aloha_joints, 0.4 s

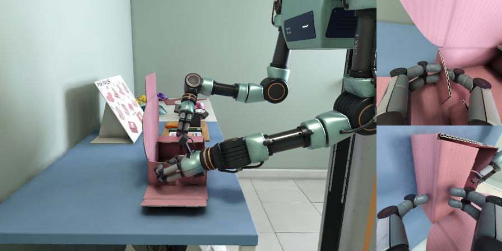R joints 2 1 97 39 -86 -92, 470 -101 78, 19 61 -77, -14 79 59, 35, tips 0 -27 129, 12 26 130, -12 23 130. L joints -13 -7 89 64 -21 21, 524 115 50, 87 -35 -35, -32 -94 14, 0, tips 0 11 130, 12 -5 127, -12 -6 131. Torso joints 788. Base. Camera 434 872 373, 1 -97 -24, -100 -1 0
[-0.234, -0.116, 1.547, 1.122, -0.373, 0.365, 0.00, 0.000, 0.011, 0.130, 0.012, -0.005, 0.127, -0.012, -0.006, 0.131, 0.034, 0.019, 1.691, 0.678, -1.499, -1.611, 0.28, 0.000, -0.027, 0.129, 0.012, 0.026, 0.130, -0.012, 0.023, 0.130, 0.788, 0.000, 0.000, 0.000]

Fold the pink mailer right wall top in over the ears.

[-0.228, -0.115, 1.504, 1.221, -0.369, 0.258, 0.00, 0.000, -0.007, 0.115, 0.012, 0.009, 0.121, -0.012, 0.011, 0.120, 0.051, -0.059, 1.628, 0.450, -1.459, -1.626, 0.25, 0.000, -0.026, 0.129, 0.012, 0.026, 0.131, -0.012, 0.017, 0.130, 0.786, 0.000, 0.000, 0.000]
